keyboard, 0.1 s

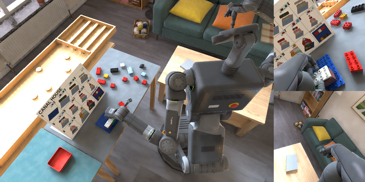R 547 786 991, 0 100 0, -5 0 100, 96, tips 15 -12 123, 21 106 124, 4 106 125, -13 107 122, -28 104 102. L -199 1159 530, 2 100 6, 85 2 -53, 16, tips 17 -25 107, 17 -67 108, 6 -44 64, -10 -42 58, -22 -41 52. Base. Camera 1207, -3 85 53, 100 4 0

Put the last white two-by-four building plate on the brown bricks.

L> f2 x15
